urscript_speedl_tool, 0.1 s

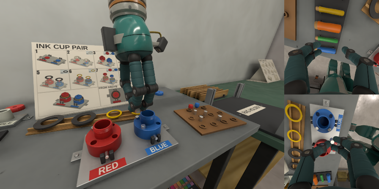R -15 87 183, 5 100 -4, 56 -6 -82, 1, tips 0 -10 145, 12 12 147, -12 5 145. L -342 94 73, -2 100 -2, 76 2 65, 53, tips 0 36 146, 12 -35 146, -12 -35 146. Base. Head -23 20. Camera 208, 0 34 94, 100 0 0

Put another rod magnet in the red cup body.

speedl(in_tool([-0.219, -0.055, -0.022, -0.05, 0.03, -0.06]), a=5) # right
rq_move(255) # right
set_thumb([0.000, 0.000, 0.000]) # right
set_index([0.000, 0.000, 0.000]) # right
set_middle([0.000, 0.000, 0.000]) # right
speedl(in_tool([0.000, 0.000, 0.000, 0.00, 0.00, 0.00]), a=5) # left
rq_move(147) # left
set_thumb([0.000, 0.000, 0.000]) # left
set_index([0.000, 0.000, 0.000]) # left
set_middle([0.000, 0.000, 0.000]) # left
set_base([0.000, 0.000, 0.00])
set_head([0.00, 0.00])
